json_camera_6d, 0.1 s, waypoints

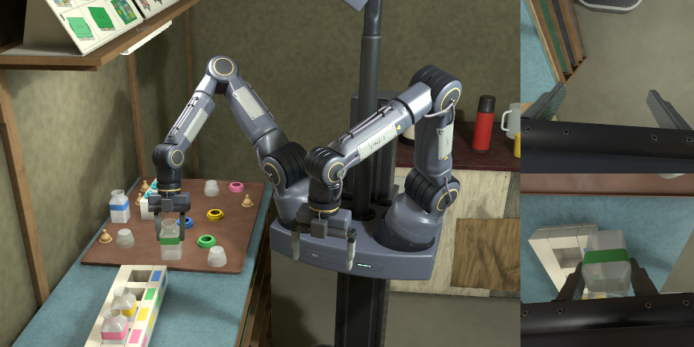R -251 175 1642, 1 99 13, 100 -1 -3, 54. L 137 188 1296, 2 91 41, 93 14 -34, 110. Base. Camera 988, -1 -91 -41
{"right": {"position": [-0.251, 0.175, 1.642], "rotation": [0.027, -0.133, 0.991, 1.000, -0.007, -0.029], "gripper": 0.054}, "left": {"position": [0.137, 0.188, 1.296], "rotation": [0.370, -0.390, 0.843, 0.929, 0.140, -0.343], "gripper": 0.110}, "base": [0.000, 0.000, 0.000]}

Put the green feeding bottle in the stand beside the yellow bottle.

{"right": {"position": [-0.297, 0.198, 1.576], "rotation": [-0.013, -0.147, 0.989, 1.000, -0.016, 0.010], "gripper": 0.051}, "left": {"position": [0.137, 0.187, 1.296], "rotation": [0.370, -0.390, 0.843, 0.929, 0.140, -0.342], "gripper": 0.110}, "base": [0.000, 0.000, 0.001]}
